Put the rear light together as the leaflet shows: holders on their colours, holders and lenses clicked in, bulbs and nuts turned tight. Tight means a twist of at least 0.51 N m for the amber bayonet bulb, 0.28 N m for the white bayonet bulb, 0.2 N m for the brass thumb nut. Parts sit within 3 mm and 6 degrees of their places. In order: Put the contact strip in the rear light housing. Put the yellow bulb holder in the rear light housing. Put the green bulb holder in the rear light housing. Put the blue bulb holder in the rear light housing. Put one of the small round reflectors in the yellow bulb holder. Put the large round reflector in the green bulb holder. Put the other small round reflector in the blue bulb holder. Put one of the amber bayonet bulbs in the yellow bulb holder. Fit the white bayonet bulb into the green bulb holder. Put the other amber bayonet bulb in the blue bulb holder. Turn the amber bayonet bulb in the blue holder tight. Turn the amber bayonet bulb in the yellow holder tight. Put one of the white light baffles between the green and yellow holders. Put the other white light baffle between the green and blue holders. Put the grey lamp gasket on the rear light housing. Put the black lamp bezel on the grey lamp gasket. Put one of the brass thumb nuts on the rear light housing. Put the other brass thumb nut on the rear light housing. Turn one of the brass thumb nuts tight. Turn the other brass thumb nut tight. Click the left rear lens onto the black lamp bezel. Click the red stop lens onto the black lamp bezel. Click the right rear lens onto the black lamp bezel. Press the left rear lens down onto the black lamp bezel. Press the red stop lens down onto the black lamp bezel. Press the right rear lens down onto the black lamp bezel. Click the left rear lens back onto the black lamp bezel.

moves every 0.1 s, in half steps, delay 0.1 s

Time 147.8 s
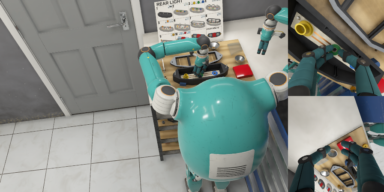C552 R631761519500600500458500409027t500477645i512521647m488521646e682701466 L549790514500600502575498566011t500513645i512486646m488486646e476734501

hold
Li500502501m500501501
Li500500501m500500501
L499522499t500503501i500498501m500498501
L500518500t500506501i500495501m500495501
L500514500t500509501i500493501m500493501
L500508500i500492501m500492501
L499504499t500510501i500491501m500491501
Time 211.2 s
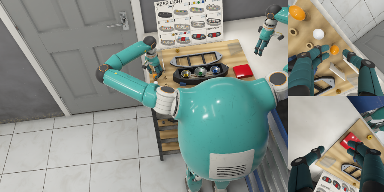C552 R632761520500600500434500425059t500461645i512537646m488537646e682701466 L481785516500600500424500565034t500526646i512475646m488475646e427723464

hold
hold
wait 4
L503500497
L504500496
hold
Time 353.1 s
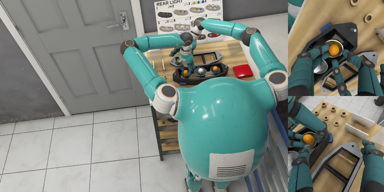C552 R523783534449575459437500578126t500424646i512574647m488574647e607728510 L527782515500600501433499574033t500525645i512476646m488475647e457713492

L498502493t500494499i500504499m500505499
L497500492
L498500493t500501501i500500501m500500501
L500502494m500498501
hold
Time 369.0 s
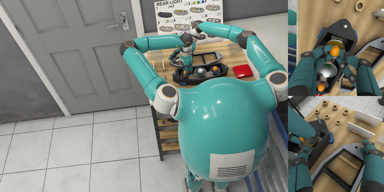C552 R522787533451574455435504576126t500422644i512574647m488574647e603731509 L527783513501600501469499595012t500514643i512483645m488488644e456713492

L497524500499534501500
Rt500518507 L496524502499534501500
Rt500519507 L496524502499534499500t500472484m500519491
L493524502499534499500
Rt500520507 L493522502500534500500e500506500
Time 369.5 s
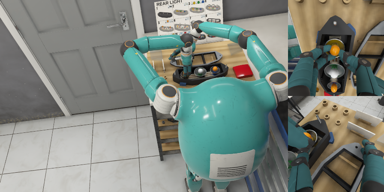C552 R522787533451574455435504576126t500422645i512574647m488574647e603731509 L528783513501600501498499600009t500513643i512481646m488493643e456714492

L493522502500534500500e501504501
L493522502500532500500
Rt500520506 L492522503500522500500
R483518501
Lt500476486m500507497
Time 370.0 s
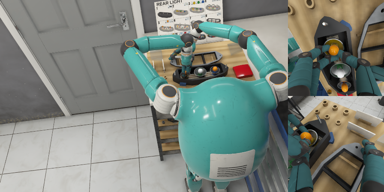C552 R522787533451574455435504576126t500423645i512574647m488574647e603731509 L528783513501600501522499598003t500510642i512478646m488503639e457714492

hold
Rt500521506
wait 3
R489514500t500522507 L493516499t500487494i500517496m500502499
R492508500 L494510500t500499500i500501500m500501500
R496502502 L496506502t500501500i500499500m500498500
R496498502 L497502500499500501500t500503500i500498500m500497500
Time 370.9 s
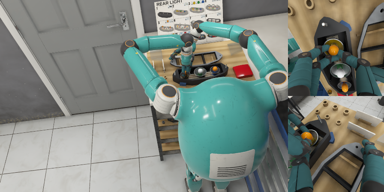C552 R522787533451574455435503576126t500426646i512574647m488574647e604731509 L528783513500600501522499598005t500511642i512476647m488503639e457714492

R497492503 Lt500504500i500498500m500496500
R499488504t500512503 L499502499t500503500i500498500
R500482508t500506501 Lm500496501
R503478511t500502500 L500502500t500503501
R503486508t500498499 L500502500t500504501i500502500m500496502
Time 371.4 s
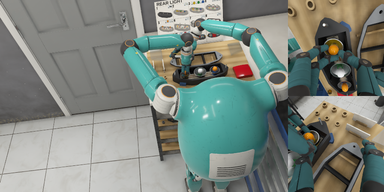C552 R523783534449575458437500578117t500440650i512574647m488574647e608728510 L528782513500600501521499598010t500513641i512473647m488500639e457713492

R501496501t500493498 L499502499499500499500i500505500
Rt500490497 L499504499499488499500t500503501
Rt500488496 L497506500499472501500t500503501
Rt500488496 L497504500499456501500i500503499
Rt500490496 L497502500500446500500
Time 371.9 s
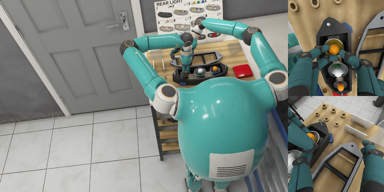C552 R523781535448575459437500578126t500431647i512574647m488574647e609727510 L528782513500600501507499600012t500516642i512477647m488498640e457713492

Rt500495499 L497502500500438500500t500499500i500503499
Rt500499500 L497500500500434500500t500498500m500499500
L497500500500434500500i500502500
L496500499499440501500i500500501m500501499e501490499
L496500499499452501500i500499500
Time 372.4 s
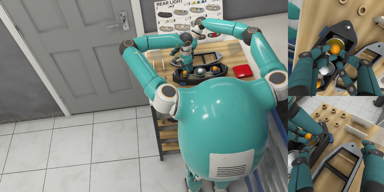C552 R523781535448575458437500578126t500425646i512574647m488574647e609727510 L527781513500600501450499587011t500516643i512479646m488496640e456712491

L499500499500466500500t500499499i500499500m500502499
L499502499500482500500m500502499
Lm500503499
Lt500498499
hold
L499502499500500500500
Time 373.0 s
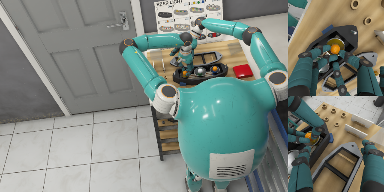C552 R524781535448575458437500578126t500425646i512574647m488574647e609727510 L527781513500600501433499574010t500515642i512479646m488498639e456711491

hold
Lm500502500
hold
Lt500502501i500498500m500496501
L500500500t500510502i500494500m500478505
Lt500514503i500494500m500470507
L501498499m500468506
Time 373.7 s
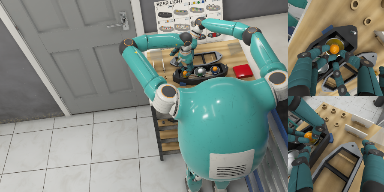C552 R523781535448575458437500578126t500425646i512574647m488574647e609727510 L527781513500600501433499574021t500520643i512475646m488489642e456711491

Lt500506502m500485503
L500498500m500498501
hold
Lm500504500
hold
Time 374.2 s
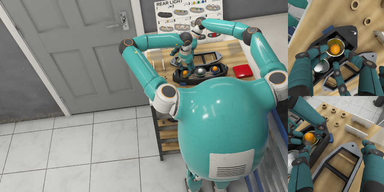C552 R523781535448575458437500578126t500425646i512574647m488574647e609728510 L527781513500600501433499574040t500529646i512472646m488471647e456710491

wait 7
Lt500495500i500504500m500505500
L499500499
L497502497t500495500i500504500m500505500
Lt500496500i500504500m500504500
L497502497t500497499i500502500
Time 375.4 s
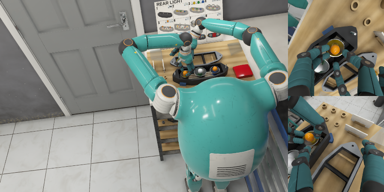C552 R523781535448575458437500578126t500425646i512574647m488574647e609728510 L526781513500600501433499574030t500524646i512476646m488477647e456710491

Lt500490497i500507498m500507498
Lt500497500i500501500m500502500
Lt500493498i500505499m500505499
L500502500t500505501i500499501m500498501
L500506500
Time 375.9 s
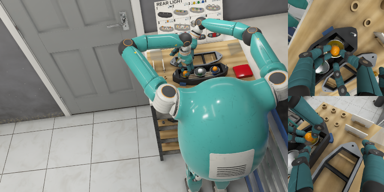C552 R523781535448575458437500578126t500425646i512574647m488574647e609728510 L526781512500600501433499574018t500516644i512481646m488482646e455711491

L500508500t500505502
L500506500t500502501
L500504500
hold
hold
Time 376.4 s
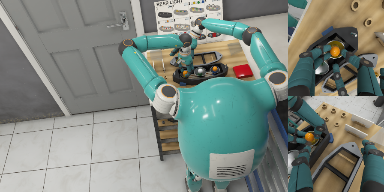C552 R524781535448575458437500578126t500425646i512574647m488574647e609728510 L526782512500600501433499574024t500521645i512480646m488480646e455711491

Lm500499500
hold
hold
Lt500496500i500504500m500504500
hold
Lt500495500i500504500m500504500
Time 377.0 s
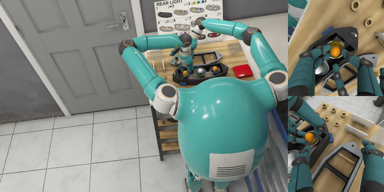C552 R523782534448575458437500578126t500425646i512574647m488574647e609728510 L526782512500600501433499574024t500521645i512481646m488481646e455711491

Lt500495498i500503499m500503499
L500502500t500486494i500510496m500510496
Lt500478489i500517493m500517493
Lt500480491i500515494m500515494
Lt500479490i500516494m500517494
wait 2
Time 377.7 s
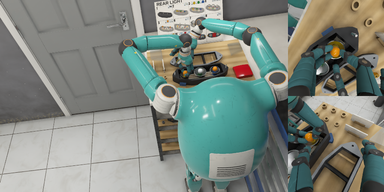C552 R524781535448575458437500578126t500425646i512574647m488574647e609728510 L526783512500600501433499574014t500516644i512485646m488485646e455711491

Lt500480491m500516494
hold
Lt500481491i500515494m500515494
hold
Lt500482492i500514495
Lm500514495
hold
R499502499 Lt500474486i500521491m500521491
R496506499 L501502501t500471483i500523489m500524489
R494508497 L501504501t500470483i500524489
R494508497 L501506501
R497508497500498500500 L501508501m500524488
R496508499 L501510501
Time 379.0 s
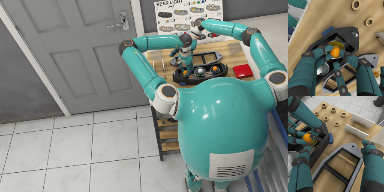C552 R523783534448575458437500578126t500425646i512574647m488574647e608728510 L526783512500600501433499574013t500515644i512485646m488485646e456711491

R496506499 L499512501
L499514501
L499516501
L500520500
hold
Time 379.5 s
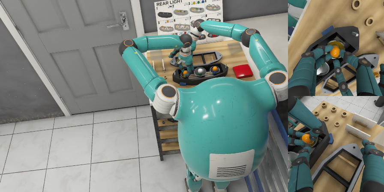C552 R522784533449575458437500577126t500425646i512574647m488574647e607729509 L526783513500600501433499574013t500515644i512485645m488485645e456712491

hold
L499520501
hold
R499498504
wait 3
R497502500501500499500
R496504499 L499522501
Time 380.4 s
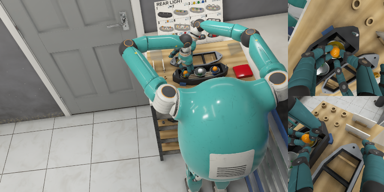C552 R522784533449575458437500577126t500425646i512574647m488574647e607729510 L526783513500600501433499574013t500515644i512485645m488485645e456712491

R496506499 L499524501
R497508500
R496510502 L500526500
R494510500
R493512499
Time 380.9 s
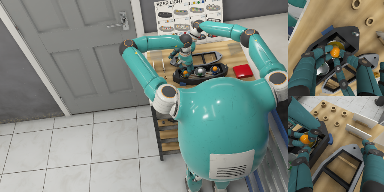C552 R521785533449575458437500577126t500423645i512574647m488574647e606730509 L526783513500600502433499574013t500515644i512485645m488485645e456712491

R493514499t500503501
R493516496
R493518496501502501500t500505502
R491520495t500506503
R491522495t500507503
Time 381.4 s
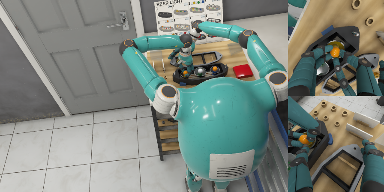C552 R521786533450575456436502577126t500421644i512574647m488574647e604731509 L527783513500600501433499574013t500515644i512485645m488485645e456712491

Rt500508504e511500502 L497526500
Rt500509504
Rt500510504
Rt500510504
Rt500511504
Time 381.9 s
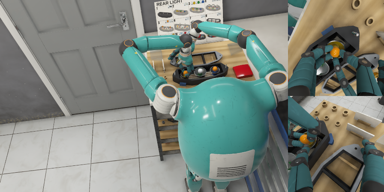C552 R521786533451575455436504576126t500422644i512574647m488574647e602730509 L526783513500600501433499574013t500515644i512485645m488485645e456712491

Rt500511504
hold
Rt500512505
hold
Rt500513505
Rt500513505
Rt500514505 L499526501499502501500
R487520499 L499526501499512501500
Rt500514505 L499526501499524499500
L497526500499530499500
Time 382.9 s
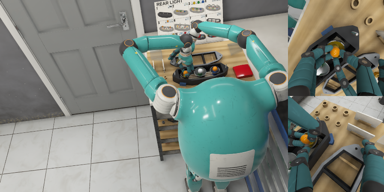C552 R521786532452575454435505576126t500423645i512574647m488574647e602730509 L527783513500600501436499577013t500515644i512485645m488486645e456712491

R486520500t500515506 L499526499500532500500
Rt500516506 L500526500500534500500
Rt500517506 L500526500497534500500
R487518502t500519507 L499526499497534500500
L499526499499534499500
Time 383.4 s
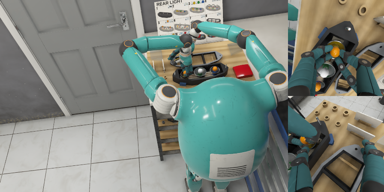C552 R521786532452575454435505576126t500421644i512574647m488574647e601730509 L527783513500600501459499591013t500515644i512485645m488486645e456713491

Rt500520507 L499526499499534499500
Rt500522507 L499526499499534501500e504506504
Rt500523507 L500526500499522501500
Rt500524508 L499526499499510499500
Rt500525508
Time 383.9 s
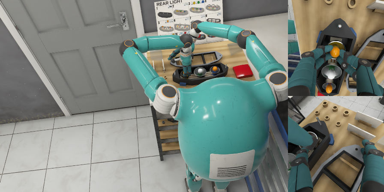C552 R521786532452575454435505576126t500420643i512574647m488574647e602730509 L527783513500600502483498599013t500515644i512485645m488486645e456712491

Rt500526508
Rt500527508 L499526499499506501500
R486518506t500528508 L499526499499514501500
Rt500529508 L499526499497522500500
Rt500530508 L499526499497528500500
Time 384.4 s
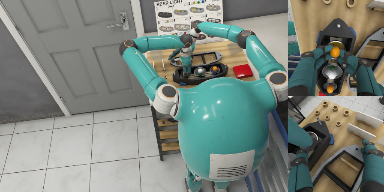C552 R521786532452575454435505576126t500420644i512574647m488574647e601730509 L527783513500600502487498599013t500515644i512485645m488486645e456713491

Rt500531508 L499526499499530499500
L499526499499528499500
Rt500531508 L499526499497526500500
L499526499497520500500
Rt500531507
